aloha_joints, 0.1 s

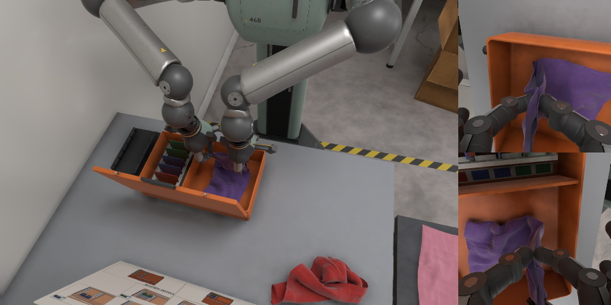R joints 113 25 -121 98 -64 31 -17, 502 -112 121, -20 12 -97, -98 0 20, 0, tips 0 -11 144, 23 77 145, 0 7 145, -23 77 145. L joints 112 5 -121 87 -60 36 -7, 501 -7 114, -21 -5 -98, 98 0 -21, 0, tips 0 12 143, 23 -78 145, 0 -5 144, -23 -78 145. Torso joints 671. Base. Camera 967 163 896, -51 -23 -83, -29 95 -9
[1.959, 0.083, -2.114, 1.516, -1.051, 0.627, -0.117, 0.00, 0.000, 0.012, 0.143, 0.023, -0.078, 0.145, 0.000, -0.005, 0.144, -0.023, -0.078, 0.145, 1.975, 0.439, -2.104, 1.715, -1.113, 0.534, -0.291, 0.00, 0.000, -0.011, 0.144, 0.023, 0.077, 0.145, 0.000, 0.007, 0.145, -0.023, 0.077, 0.145, 0.671, 0.000, 0.000, 0.000]

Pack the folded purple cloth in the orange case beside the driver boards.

[1.946, 0.064, -2.135, 1.459, -1.045, 0.634, -0.151, 0.00, 0.000, -0.005, 0.135, 0.023, -0.078, 0.145, 0.000, 0.019, 0.130, -0.023, -0.078, 0.145, 1.958, 0.408, -2.120, 1.653, -1.110, 0.529, -0.321, 0.00, 0.000, -0.002, 0.141, 0.023, 0.077, 0.145, 0.000, -0.003, 0.140, -0.023, 0.077, 0.145, 0.671, 0.000, 0.000, 0.000]
